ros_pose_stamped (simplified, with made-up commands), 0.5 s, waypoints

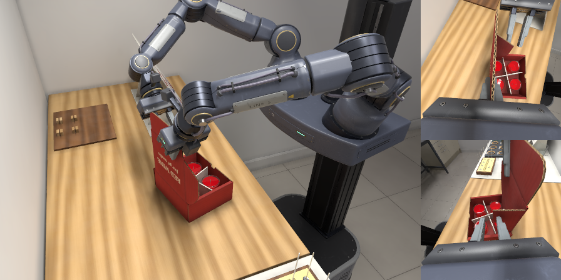R 565 -83 177, -4 77 -64, 100 6 0, 25. L 617 49 210, 4 -49 -87, -100 -8 -1, 2. Base. Camera 895 666 726, -43 -69 -58, -85 52 0
right_pose: {position: {x: 0.5650, y: -0.0829, z: 0.1768}, orientation: {x: -0.622, y: -0.658, z: -0.291, w: 0.307}}
right_gripper: {position: 0.0248}
left_pose: {position: {x: 0.6167, y: 0.0486, z: 0.2103}, orientation: {x: 0.709, y: -0.657, z: 0.191, w: 0.172}}
left_gripper: {position: 0.0025}
base: {forward: 0.0000, left: 0.0000, turn_left: 0.000}

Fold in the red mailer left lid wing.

right_pose: {position: {x: 0.5788, y: -0.0796, z: 0.2568}, orientation: {x: -0.655, y: -0.692, z: -0.209, w: 0.220}}
right_gripper: {position: 0.0347}
left_pose: {position: {x: 0.6164, y: 0.0481, z: 0.2043}, orientation: {x: 0.704, y: -0.662, z: 0.188, w: 0.177}}
left_gripper: {position: 0.0000}
base: {forward: 0.0000, left: 0.0000, turn_left: 0.001}
